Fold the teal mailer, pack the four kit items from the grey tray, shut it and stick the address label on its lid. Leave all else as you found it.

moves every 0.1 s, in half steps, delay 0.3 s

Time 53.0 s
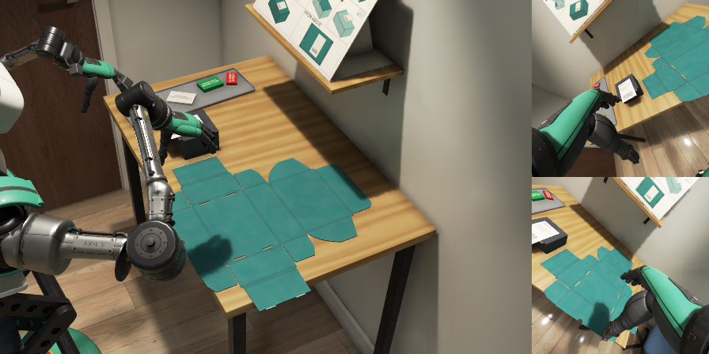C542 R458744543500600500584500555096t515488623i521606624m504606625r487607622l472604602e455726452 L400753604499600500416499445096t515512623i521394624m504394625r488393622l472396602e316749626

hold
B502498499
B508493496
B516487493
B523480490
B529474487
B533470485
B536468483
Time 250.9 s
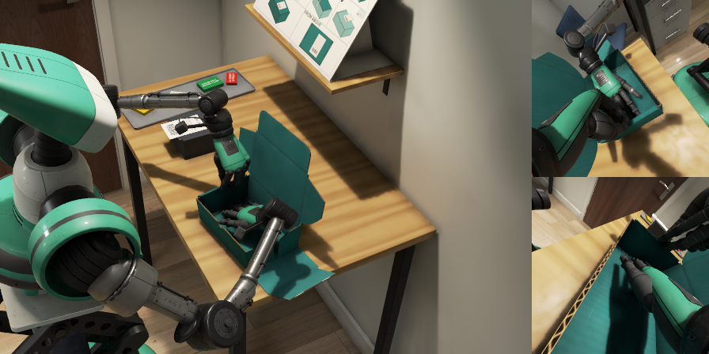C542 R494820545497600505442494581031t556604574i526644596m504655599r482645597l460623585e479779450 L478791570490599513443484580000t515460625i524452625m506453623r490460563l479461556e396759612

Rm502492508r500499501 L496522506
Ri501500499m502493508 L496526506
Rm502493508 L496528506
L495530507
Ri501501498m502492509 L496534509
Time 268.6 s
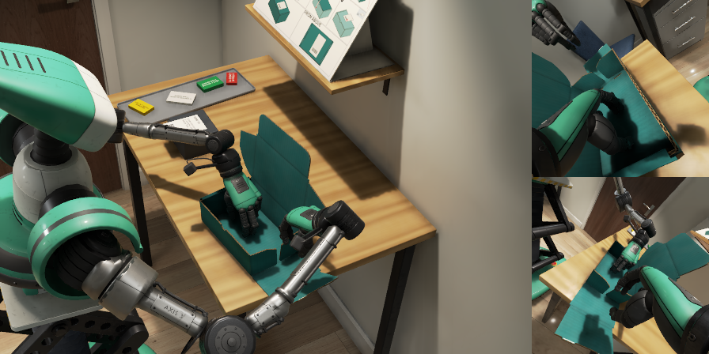C542 R524781503490598516443481580032t515523624i524570626m506571625r490540566l479540559e486760426 L488810552500600500442500581054t515488624i524418625m506419625r490459565l479461559e399770603

R550538439526500520500
R535548458525498519500
R520560477521498514500
R504556498511500508500
R494542514502500504500
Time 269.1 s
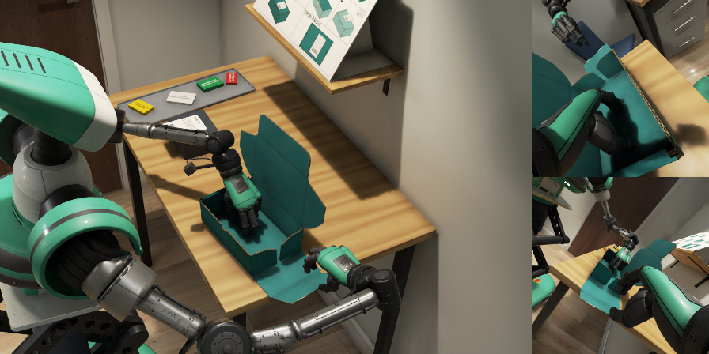C542 R535791488472587541449451571032t515524624i524570626m506571625r490540566l479540559e486762429 L488810552500600500442500581054t515488624i524418625m506419625r490459565l479461559e399770603

R488534522
R486530525
R484526526e491512496
R484522526
R491516518
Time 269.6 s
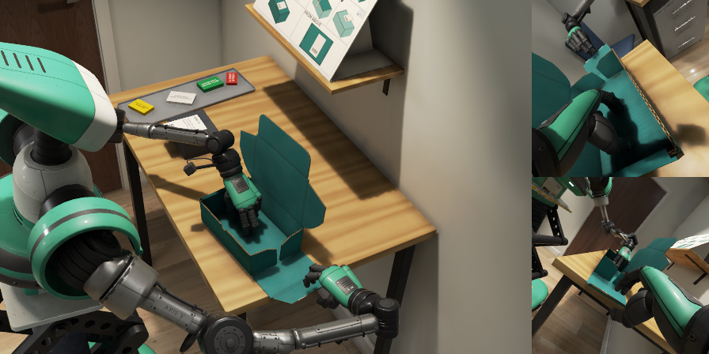C542 R533802491468584545451445568032t515524624i524570626m506571625r490540566l479540559e485766433 L488810552500600500442500581054t515488624i524418625m506419625r490459565l479461559e399770603

hold
hold
Rt500501500i500497500m500498500
Rt500504500i500494500m500495500
Ri500494500
Rt500504500i500494500m500495500
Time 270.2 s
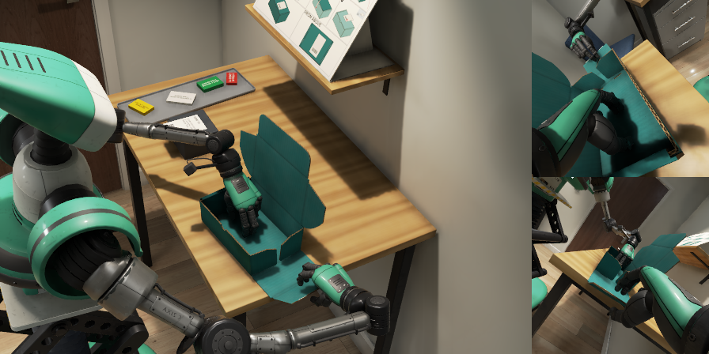C542 R531805494469584544451446568031t515524624i524570626m506570625r490540566l479540559e484768433 L488810552500600500442500581054t515488624i524418625m506419625r490459565l479461559e399770603

Rt500503500i500494500m500495500
Rt500503500i500494499m500495500
Rt499503500i500493499m500495500
Rt499504500i500494500m500495500
Rt500504500m500495500
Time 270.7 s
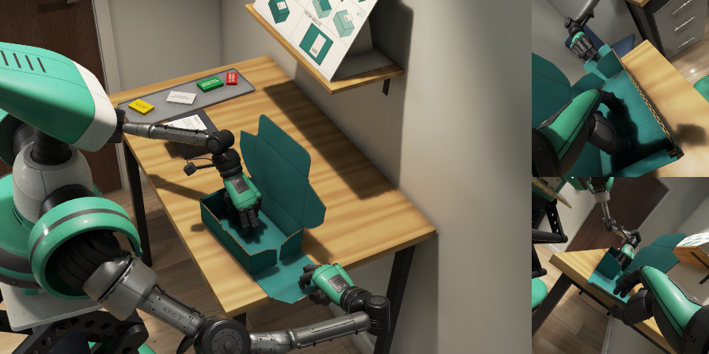C542 R531805494469584545451446568017t516529624i524560626m506562625r490540566l479540559e484768433 L488810552500600500442500581054t515488624i524418625m506419625r490459565l479461559e399770603

Rt500504500i500495500m500495500
Rt500504500m500495500
Rt500504500m500495500
Rt500504499i499497499m500498499
Rt502516494i497491496m499494496r500500498l500500499
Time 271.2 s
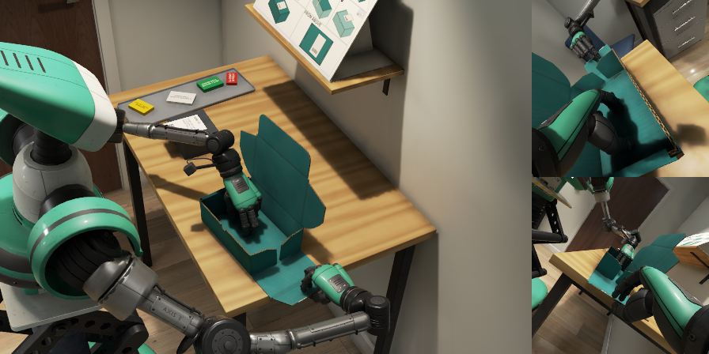C542 R531805494469584545451446568004t515534624i524552626m506554625r490540566l479540559e484768433 L488810552500600500442500581054t515488624i524418625m506419625r490459565l479461559e399770603

Rt503526489i496486494m499490493r500500497l500500497
Rt504528487i496484493m499488493
Ri495483493m499487493r500500497l501501498
Rr500500497l501501498
Rt502528487i491485493m499489494l501501498
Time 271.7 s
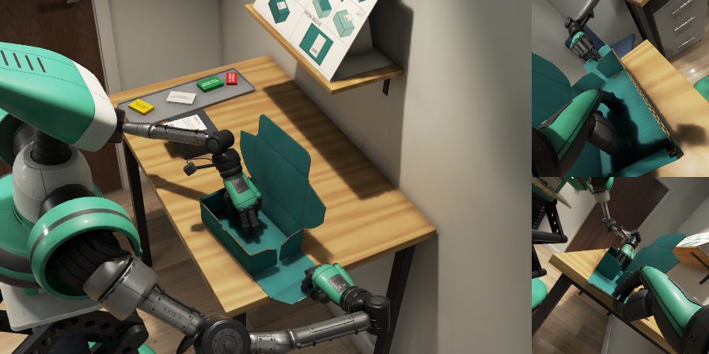C542 R531805494468584545451445568000t515538623i526551625m506552624r490540563l479540557e484768433 L488810552500600500442500581054t515488624i524418625m506419625r490459565l479461559e399770603

Rr500500497l500500498
hold
R499502498r499501497l500500498
R493476508
R483446520494498496500
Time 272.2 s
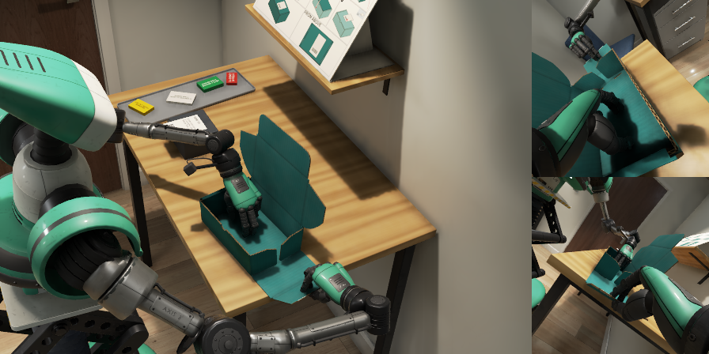C542 R531804495468583545452445568000t517537624i528550625m509551624r491540559l479540554e484768433 L488810552500600500442500581054t515488624i524418625m506419625r490459565l479461559e399770603

R478436527484500490500m497491495r500501499l500501498
R478442531475500481500
R476454532470500480500i492484492r500501499
R477460534469500478500
R477466534469500478500
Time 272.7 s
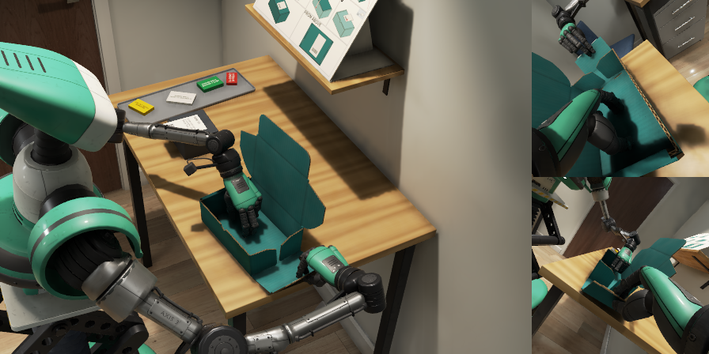C542 R527793500475590536448456573000t516538623i527550625m507550624r490542557l478542551e483767428 L488810552500600500442500581054t515488624i524418625m506419625r490459565l479461559e399770603

R478470536469500478500
R478474536469500478500e520474512
R476476537470500480500e521474519
R477480539470500480500
R475484539470500477500
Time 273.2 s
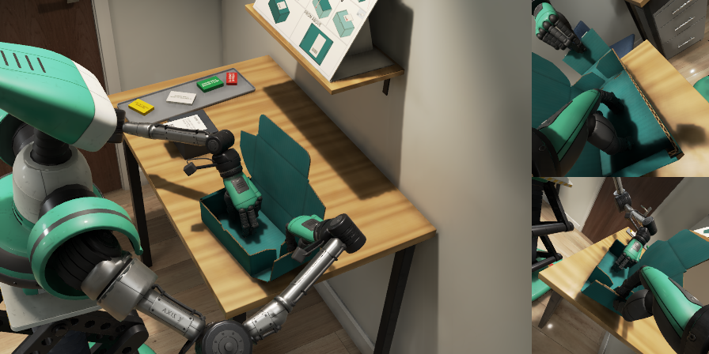C542 R521785507495600508442490581000t515539623i521551625m507551624r490542556l478542551e487761428 L488810552500600500442500581054t515488624i524418625m506419625r490459565l479461559e399770603

R472488543470500477500
R471492544469500478500
R470494547469500478500
R467498550471500479500i498483492m498489494r500501499
R460506558480500488500
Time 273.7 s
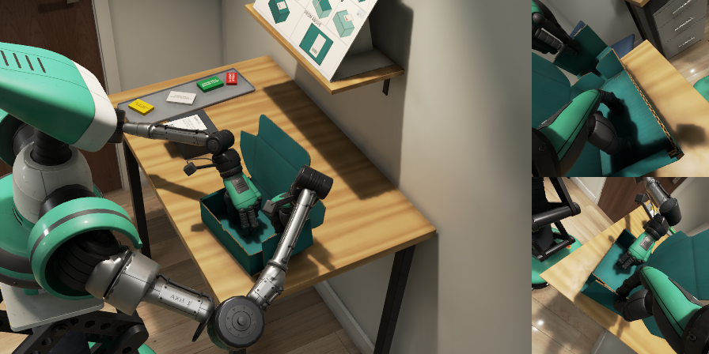C542 R514781518517596477445529578000t515539623i521551625m507551624r490542556l478542551e492756439 L488810552500600500442500581054t515488624i524418625m506419625r490459565l479461559e399770603

R456512565491500496500
R469510545
R487506518
hold
hold
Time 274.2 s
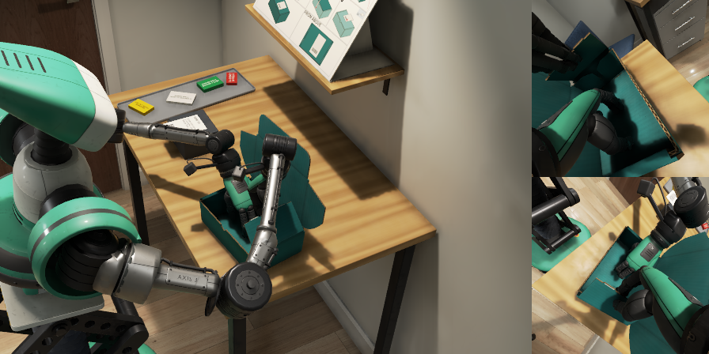C542 R505782530525590465448543574000t515539623i524551626m508551625r490543556l478542551e493754454 L488810552500600500442500581054t515488624i524418625m506419625r490459565l479461559e399770603

R521496471504498503500t503521491i496487494m497490494
R541492444504498504500t501508497i499495498m499496498
R546496436512500510500t500499500i501500500m501500500
R538502447519500515500t500499500i501501500m501501500
R532504457525500519500t500499500i500502500m501502500
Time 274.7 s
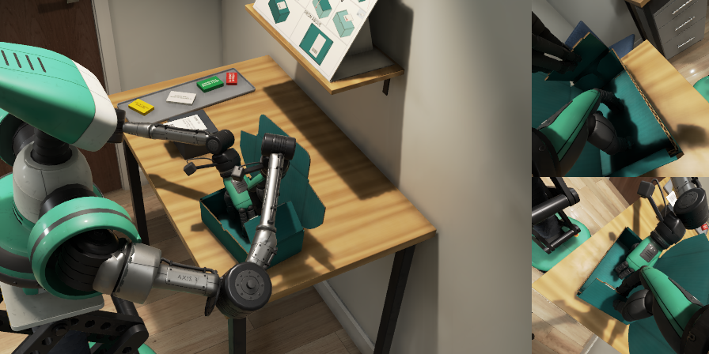C542 R509781524525591467447541574000t515539623i523551626m507552625r490543556l478542551e493754449 L488810552500600500442500581054t515487624i524417625m506419625r490459565l479461559e399770603

R530506462529500521500t500499500i500502500m500503500
R530504462529500521500t500496500i501508501m500506500r500500501l500500501
R530502462529500521500t500488500i500512499m499513500r500499504l500499503
R529498465529500521500t500484501i500515500m499516500r500497505l501497504
R529490465529500521500t500482501i499518500m499518501r500498506l500499504
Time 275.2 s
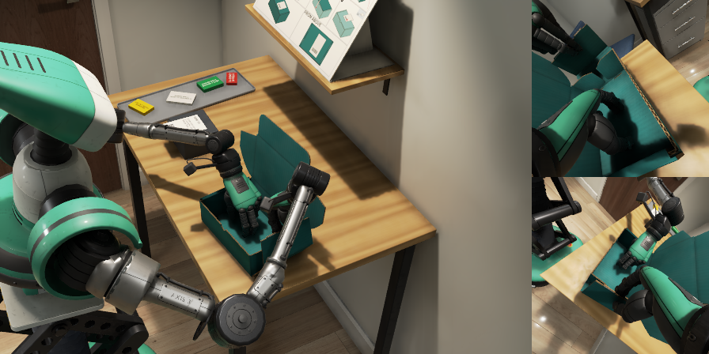C542 R517782513509599489443514581005t515535623i524555626m508555625r490543556l478542551e490757434 L488810552500600500442500581054t515488624i524418625m506419625r490459565l479461559e399770603

R528470466528500520500t500484501i499518500m499517501r500499503l500499502
R526456467526500520500t500490500m499511500r500500502l500500502e498490483
R530474462526500520500t500497500r500500502
R536500455523500520500l501500502
R538518452522500518500r500500502
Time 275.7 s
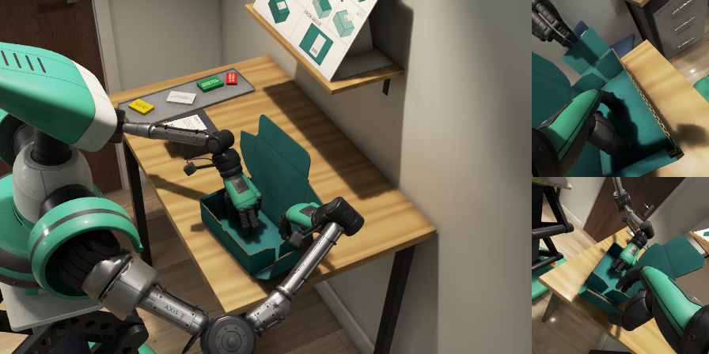C542 R523775505490598515443482580054t515512625i523580626m507581626r490540562l478539556e487758427 L488810552500600500442500581054t515488624i524418625m506419625r490459565l479461559e399770603

R539518453522500516500r500500502l500500502
R537520454522498516500r500500502l500500502
R534518456519498515500
R522510473512500510500
R510504493
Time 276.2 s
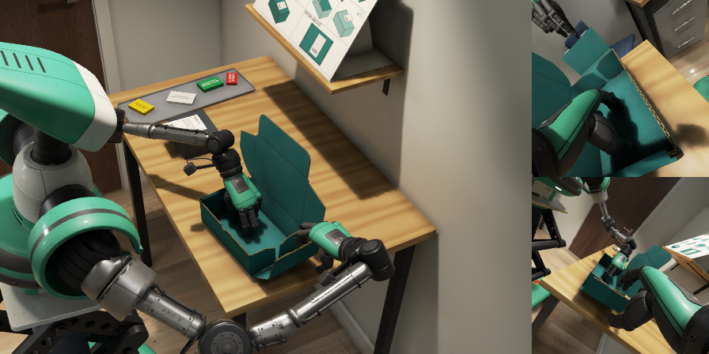C542 R531777493475590536448456573055t515512625i523582625m507582625r490540565l478539559e486760426 L488810552500600500442500581054t515488624i524418625m506419625r490459565l479461559e399770603

hold
hold
hold
hold
R493530508506500504500
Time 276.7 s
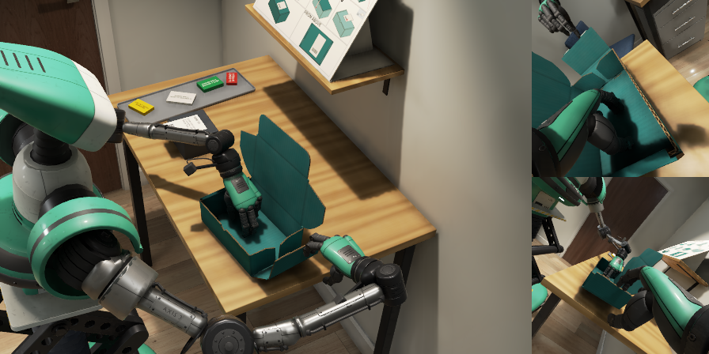C542 R534778489471586541450450570055t515512625i523582625m507582625r490540566l479539559e487759427 L488810552500600500442500581054t515488624i524418625m506419625r490459565l479461559e399770603

R483558515512502510500
R480570523514502511500
R481562530513500509500
R475538539508500507500e487524506
R468510552504500504500e487520497
R462492557e486518494
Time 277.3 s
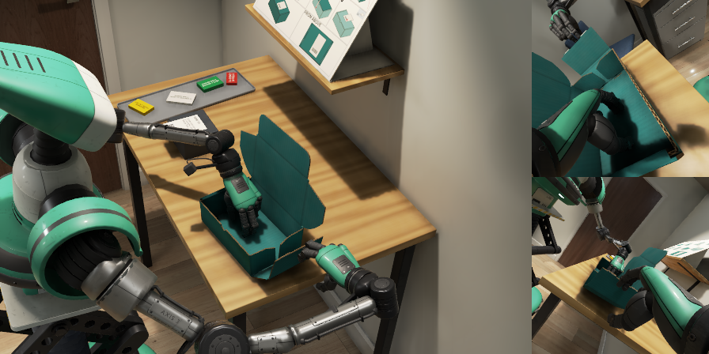C542 R530789493467581548453441566055t515512625i523582625m507582625r490540566l479539559e483767429 L488810552500600500442500581054t515488624i524418625m506419625r490459565l479461559e399770603

R460488558
R461488560
R461492560500500500500
R460500563494500496500i501500500
R459504561487500491500t500502500i501497500m500498500
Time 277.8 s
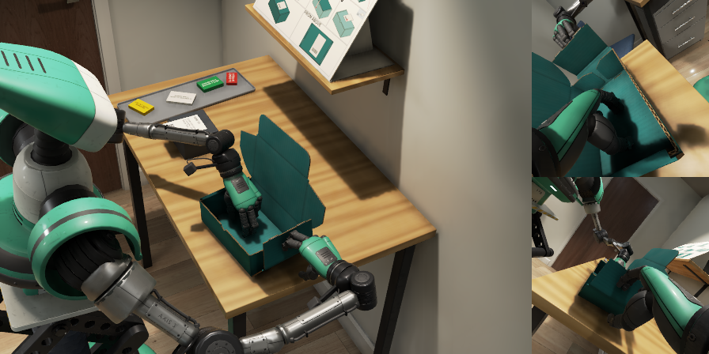C542 R520790507465579550454438564055t515512625i523582625m506582625r490540566l479539559e480771429 L488810552500600500442500581054t515488624i524418625m506419625r490459565l479461559e399771603

R466508553479502486500t501506500i500497500
R474510542474502480500t501515498i499493499m500493499r500500497l500500498
R480514532471500479500t502522496i499490499m500490498l501500497
R484514526470500480500t500499500i500498500m500499501r500500501l500500501
R491516518470500480500m500500502r500500502l500500502
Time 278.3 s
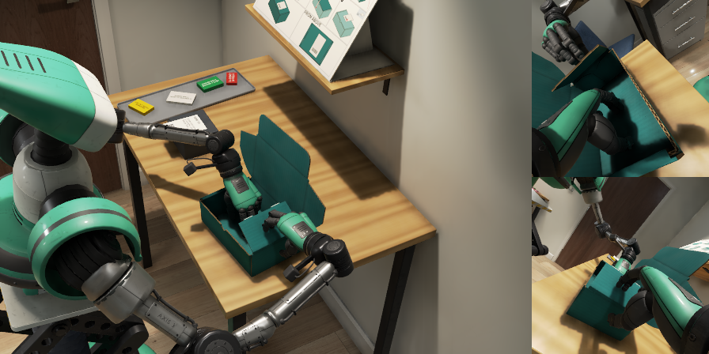C542 R510791522474589538449453573045t515518624i523578625m506578625r490540565l479539559e480772431 L488810552500600500442500581054t515488624i524418625m506419625r490459565l479461559e399771603

R493520513470500480500i501500501m500500502e518478509
R499522507470500480500t500506500i500498500m500498500
R503520501472500480500t501520496i499491498m500492497r500501498l500500498
R504522500475500481500t502523495i499490498m499491497r500500497
R504524500476500483500t501517496i500494499m499493498l501500497
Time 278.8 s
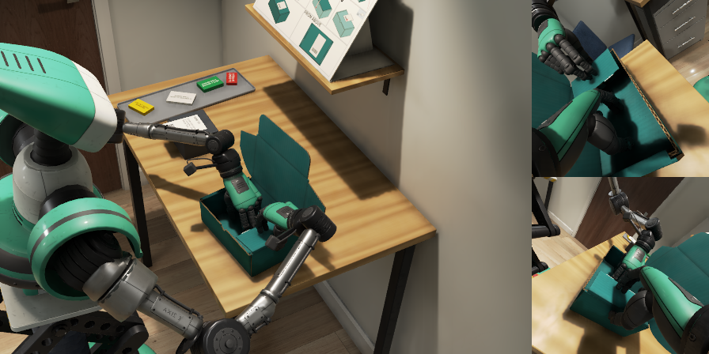C542 R508794525490598514443483581043t515516624i524574625m506574625r490540566l478539559e485767434 L488810552500600500442500581054t515488624i524418625m506419625r490459565l479461559e399770603

R504528500480500488500t501516497i500494499m500493499r500500497
R504528498487500493500t501516497i499494499m500494499r500500497l501501498
R504520498494500496500t501516496i499494499m500494499l500501498
R502514499t501517495i499494499m500494499r500501498
R504514498501500502500t501518495i500493499m500493499l500501498
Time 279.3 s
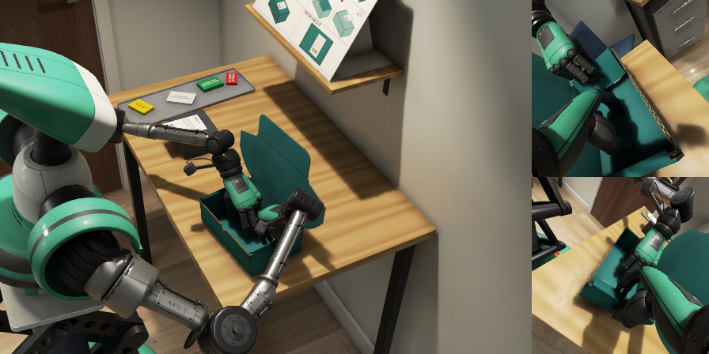C542 R509800523505600493443509582020t516529623i523564623m506565623r490540562l479539556e487765436 L488810552500600500442500581054t515488624i524418625m506419625r490459565l479461559e399770603

R504512498504500504500t501519494i500492498m500493498r499501498
R505510497505500506500t502520494i499491498m500492498
R505510497509500509500t502522493i499490497m499490497r500501498l500500499
R504508496513500512500t502522492i498488496m499489496
R504508496515500512500t502523491i498487496m499488495r500501499
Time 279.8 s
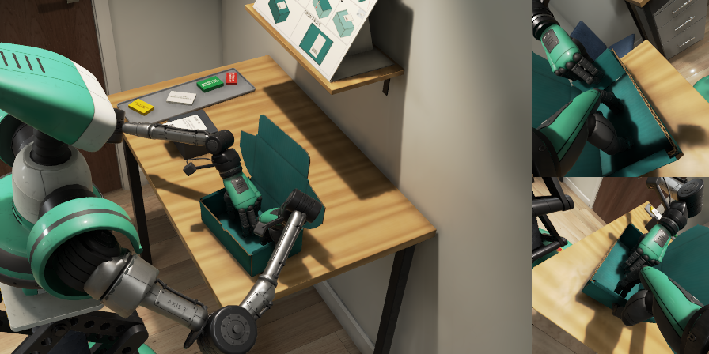C542 R510801522505600494443508582015t515532623i523562624m506563623r490541559l479541553e486765435 L488810552501600500442500581054t515488624i524418625m506419625r490459565l479461559e399771603

R505508497518498513500
R505504497518498513500t502524491i499485495m500487495l500500499
R505504497519500515500t502524490i498484494m500486494r500501499
R505504497519500515500
R504504498513500509500t502525490i497483493m499485493l500501499
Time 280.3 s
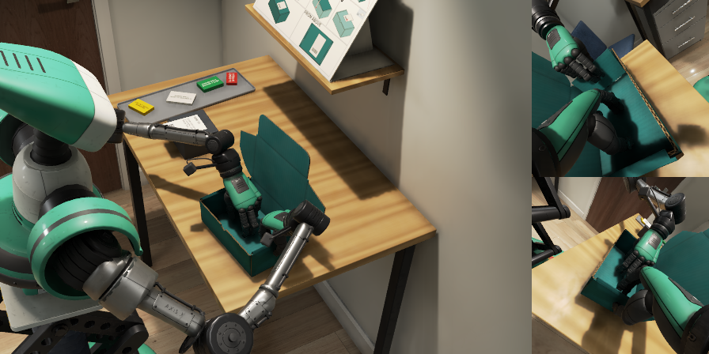C542 R510801522496600507443492581013t515535622i523563625m506563624r490542558l478541552e484768433 L488810552500600500442500581054t515488624i524418625m506419625r490459565l479461559e399771603

hold
hold
hold
hold
L497514504t500502501i500498501m500497501
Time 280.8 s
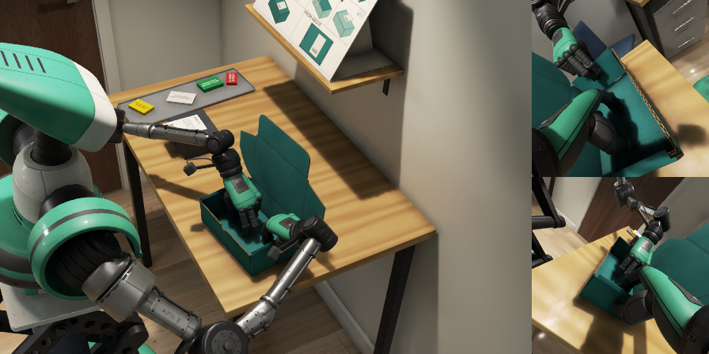C542 R510800521489598517444480580012t515536622i522562625m506563625r490543557l478542551e483769431 L488810552500600500442500581054t515488624i524418625m506419625r490459565l479461559e399771603

L497504504t500511501i500491501m500488501r500500501l500500501
L497492504t501517501i500482501m500480501
R501504502501500502500 L497484499t501521498i500479499m500479500
Rt503522491i499482493m499484492r500500499 L502484490499500498500i500487498m500485499
L504492480496500497500i500494498m500493499
L504498473494500496500t500503499
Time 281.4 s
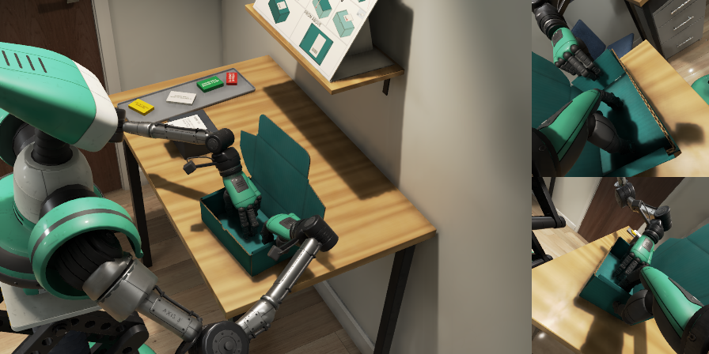C542 R510800522489598517444480580011t515536622i522562625m506563625r490543557l478542551e483769431 L487808552499600501442499581094t515507624i524398626m506398626r490459566l479461559e399770604

L504498473494500496500
L505498475496500496500
L505498475495500494500
L504498473493502495500
L504498476494502496500
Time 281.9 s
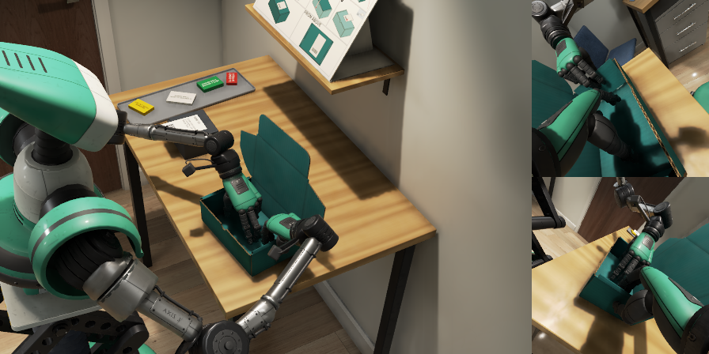C542 R510800522489598517444480580011t515536622i523562625m505562625r490543556l478542551e483769431 L488807546503600497442504581096t515512623i524394624m506393625r490459566l479461559e400771602

L504500476494500496500
L504500473494500496500
L504498473494500496500
L505498475494500496500
L504500482
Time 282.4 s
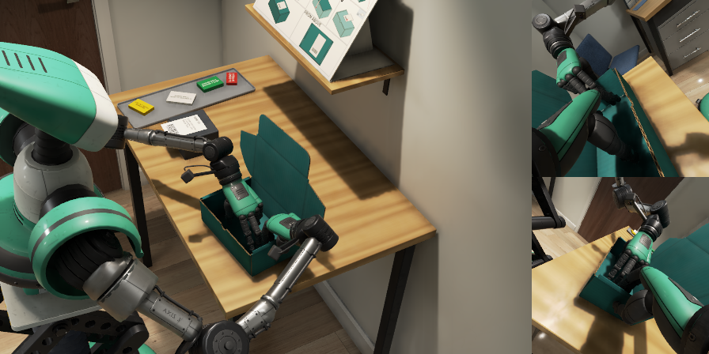C542 R510800522489598517444480580011t515536622i523562625m505562625r490543556l478542551e483769431 L490807539507599491443511581096t515512623i524394624m506393625r490459566l479461559e401774600

L507500487499500498500
Rt502522491 L509500491
R500504500 L509500491
L509500491
L509500491m499498499
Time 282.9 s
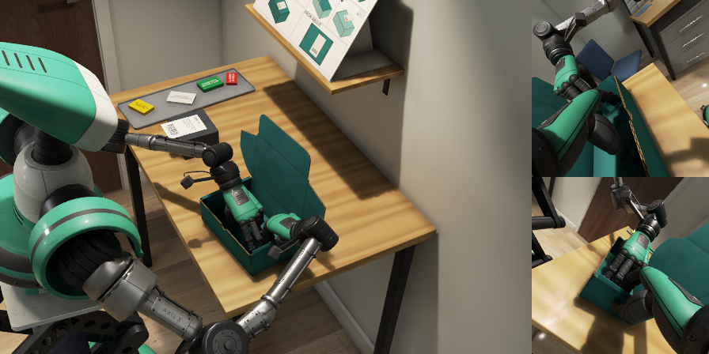C542 R510800522489598517444480580011t515536622i523562625m505562625r490543556l478542551e483769431 L491806534509599488443514581096t515512623i524395625m507394626r490459566l479461559e402775598

L509500491m499497499
L510500488i500497499m499496499
L510500488m498495499
L510502488m498494499
L507504492i500498499m499493498
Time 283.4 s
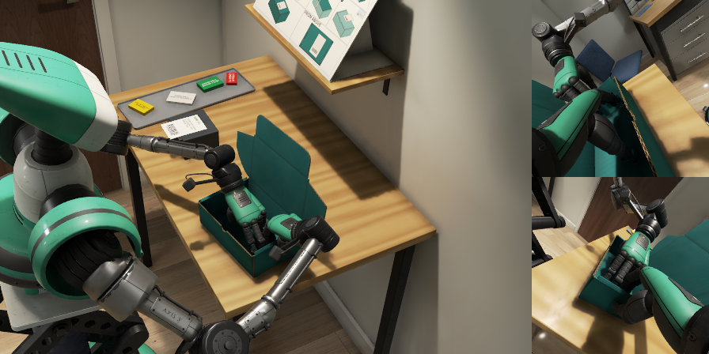C542 R511800521489598517444480580009t514536622i523559624m505561624r490543556l478542551e483769431 L492807532509599488443515581096t515512623i524396625m507397626r490459566l479461559e403775597

L506508495m499492498
L504512496m499491498
L504514496i500499500m499490498
Rt507524490i498489494 L504518498
L505520497m499489497
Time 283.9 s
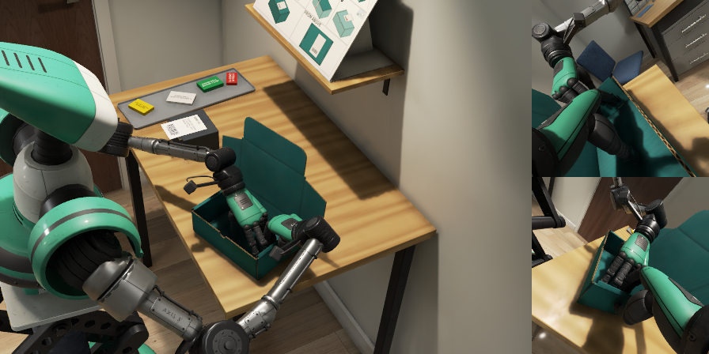C542 R511800521489598517444480581008t512535622i523556624m505560624r490543556l478542551e483769431 L493807531511599487444516581096t515512623i524396625m506398626r490459566l479461559e404776596

hold
Lm498490498
L503510496m498489498
hold
Lm497489497
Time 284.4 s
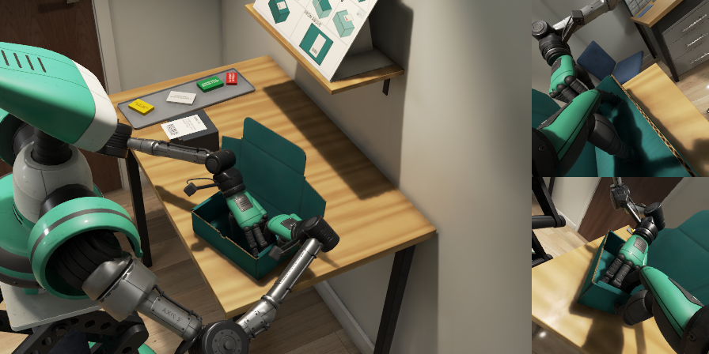C542 R511801521489598516444481581007t512535622i522555622m505559624r490543556l478542551e483769431 L493809531511599487444517581096t515512623i524394624m507395626r490459566l479461559e403776596

hold
Lt499500500
Rt508524491i499491496
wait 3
Lm497489498
Rt509525490
L502504499
L498498505t500500499m497489497
L495492512m498490497
L494486514
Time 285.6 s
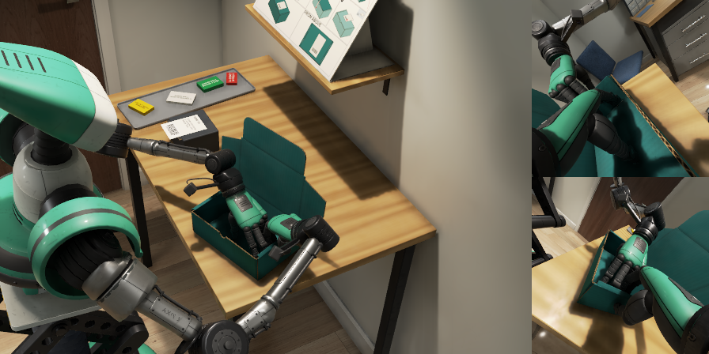C542 R511800521490598516444481580007t512535622i522555622m505558623r490543556l478542551e483769431 L493809531510599487444516581096t515512623i524394624m506393626r490459566l479461559e403776596

L490478516t500501501m499494498e496484518
Rt508523491i499489495m501487492 L488470522501498502500t500500501m499497499
L485462532504498503500t500500501m499501500
Rt506521492i498486494 L483452538504500504500m499503500
L479440547508500507500m499503500
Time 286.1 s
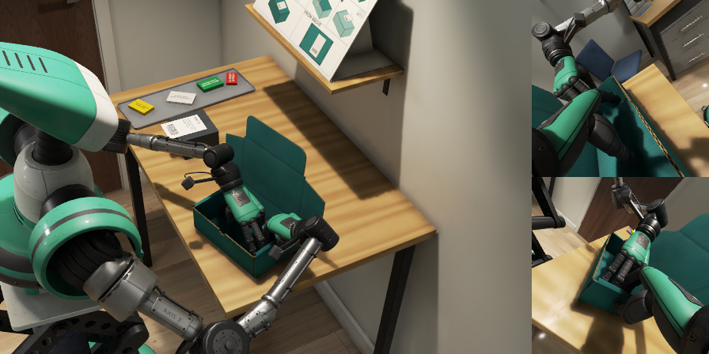C542 R511800522489598517444480580007t515537622i522558623m505559624r490543556l478542551e483769431 L490805535508599489443514581096t515513623i524394624m506385624r490459566l479461559e402774599

L473432554511498508500m501505501
R499504498496500497500 L466442562508498507500m501505501
R500506500489500492500 L456460569504500504500m501504501
R498508501484500490500 L466480553
R499510503484500490500 L485492523
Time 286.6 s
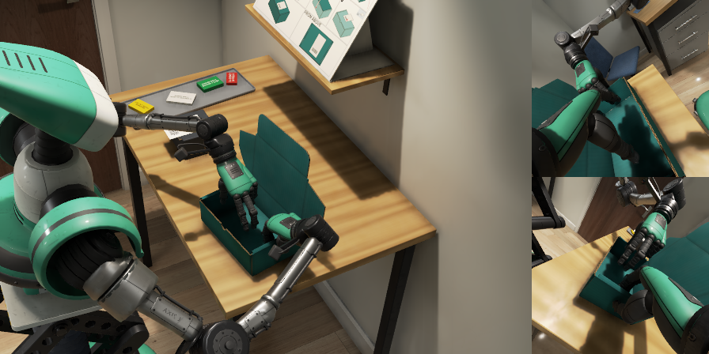C542 R511800522490598516444481580007t515537622i522559623m507559623r490543556l478542551e483769431 L484790548504600496442506581096t515512623i524394624m506391625r490459566l479461559e398766607

R500512500484500490500
R500516500484500490500t504521491m498489494
R500520500487500491500 L502500499501500502500
R502522499490500494500
Rt503525488i500490497m500492497 L503502501
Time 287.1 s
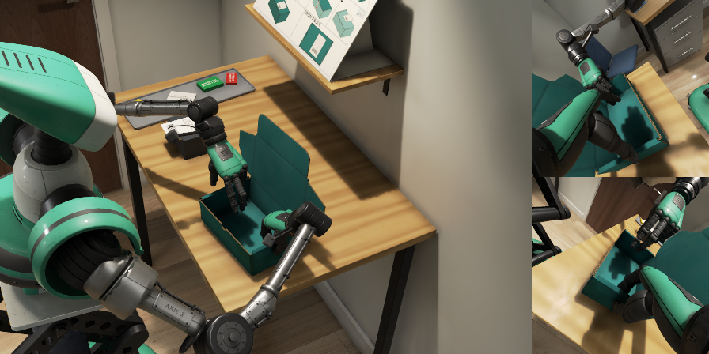C542 R510801522499600502442498582006t516537622i521558623m507558622r490543556l478542551e485767434 L479787555503600497442505582096t515512623i524394624m506393625r490459566l479461559e393763610

R504522498
hold
hold
hold
hold
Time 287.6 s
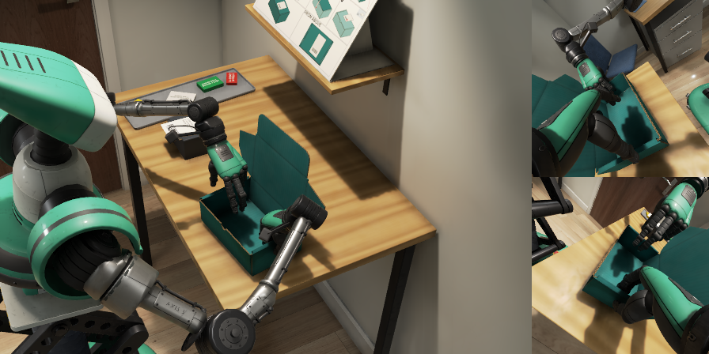C542 R511801522503600498442503582005t516538622i523558623m507558622r490543556l478542551e486766435 L479787554503600497442504582096t515512623i524394624m506393625r490459566l479461559e394763610

L504500503
L504500504
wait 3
Lt511493502i500495498m500499500r500501501
Lt543467499i501487494m500488498r500501512l500501503
Lt559437483i502473484m499472492r497484542l498496523
Lt544415463i503469477m499465485r492437551l489467543
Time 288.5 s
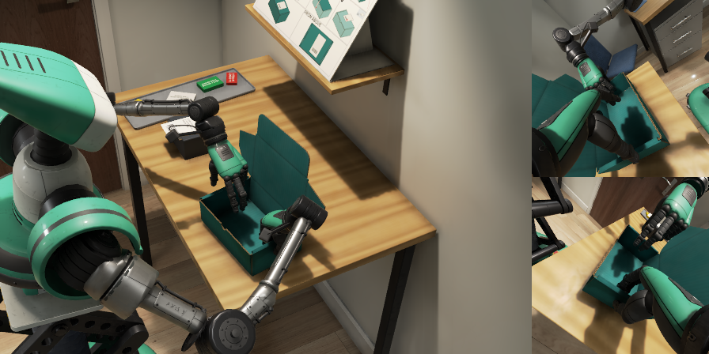C542 R511801522503600498442503582005t516538622i523558623m507558622r490543556l478542551e486766435 L479787555503600497442504582096t515512623i524394624m506393625r490459566l479461559e394763610

Lt500415453i502479482m499469481r493403522l484428530
Lt482446468i501490490m499485489r495414488l483427505
Lm499492492l490454486
Lt490493497i500497497m499496496
L503504501t494497499r500496496l499492493
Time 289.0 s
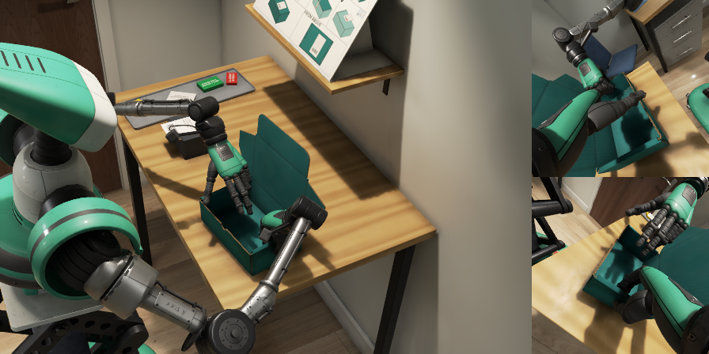C542 R511801522503600498442503582005t516538622i523558623m507558622r490543556l478542551e486766435 L479787555503600497442504582040t573411582i527360601m505352608r482382617l467410604e394763610

L513532503i500498497l499494494
L525570505500498500500i500500499
L529592499t500499499l499498497
L525594492i500501500l499498498
L523580484i500501500
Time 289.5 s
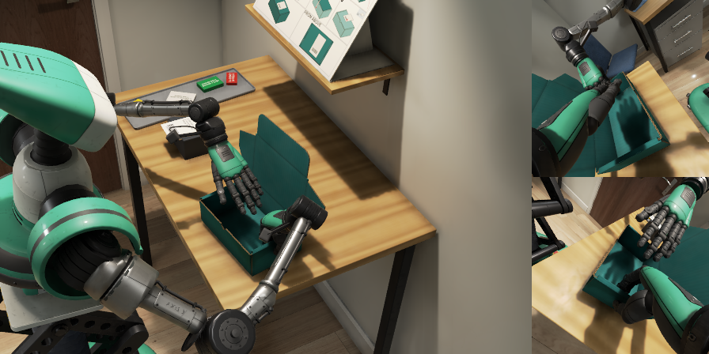C542 R511801522503600498442503582005t516538622i523558623m507558622r490543556l478542551e486766435 L481791555503600497442504582030t555397576i527357598m504347602r482355597l461378586e394766609

L522560478500500500500i500497496
L522544473t501500500l500499498
L524534472l500500499
L520524477l500501500
L514512484
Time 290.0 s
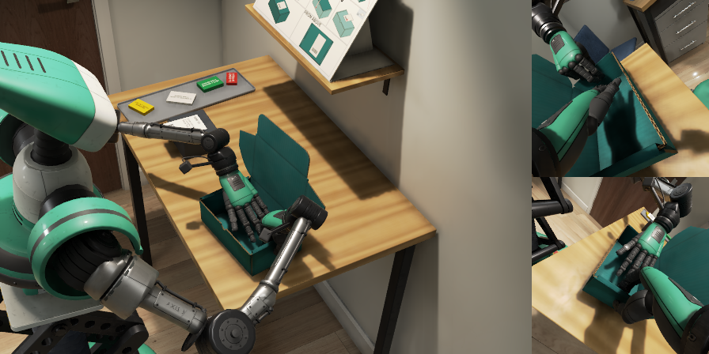C542 R511801522503600498442503582004t516538622i523558623m507558622r490543556l478542551e486766435 L487812551502600497442504581027t556396575i526361602m504347602r482355597l460377585e397773602

L512506487t499499500i500501500
L511504490i500497496
L508508494
L507512496t501500500
L505516497t501500500m500499499
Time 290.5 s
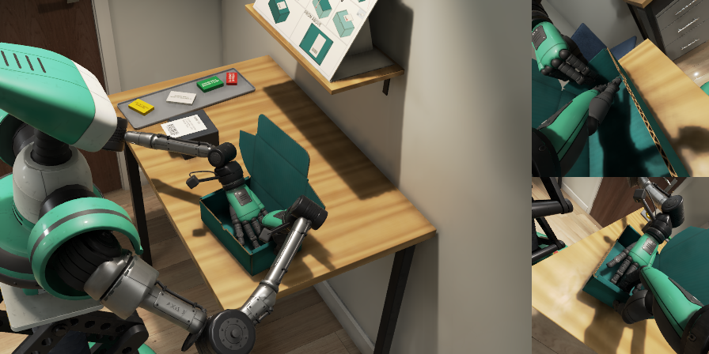C542 R511801522503600498442503582004t516538621i523557623m507558622r490543556l478542551e486766435 L491816546503600497442504581027t557397575i526361602m504347602r482355597l460378585e401774599

L504516498t499500500i501497496m500499498
L503518496t501500500i500501500m500498498
L503520496t499500500i501497496
L503520496m499499499
Li501497495m499498497
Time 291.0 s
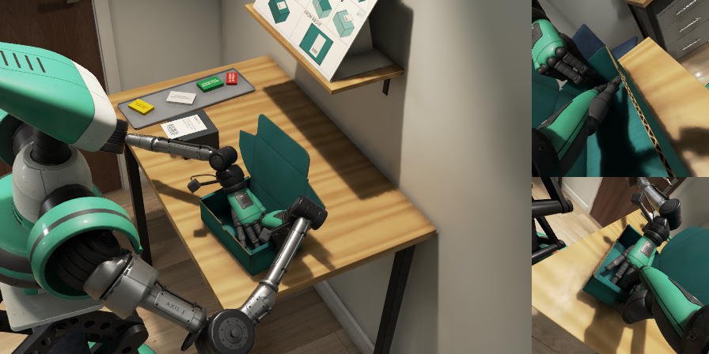C542 R511801522503600498442504582003t516539621i523557623m507557622r490543556l478542551e486766435 L492818545504600496442506581028t556396574i526359600m505347602r482355597l460378585e401775598

Li500497496
Li500498496m498500499
R500518500 Li500498496m498500500
R500512500 Li501498496
R501504497t503520491i499492497m499493497 Li501498495
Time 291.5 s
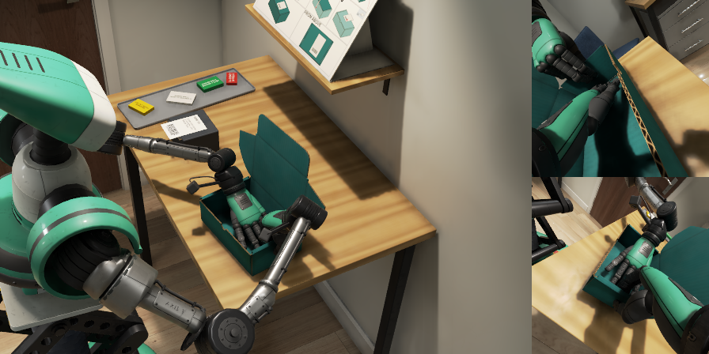C542 R511801522503600498443504582003t516539621i523557623m507557622r490543556l478542551e486766435 L492819545506600494442508581030t555396574i526357598m505346600r482355597l460378585e399776598

R501502497t501509497i500497499m499497499 Lm498501501
Rt500499500i500500499m500500499
Ri500501500m500501500 Li500500501m497501502
Rt500500499i500502500m501502500
Lr501501501
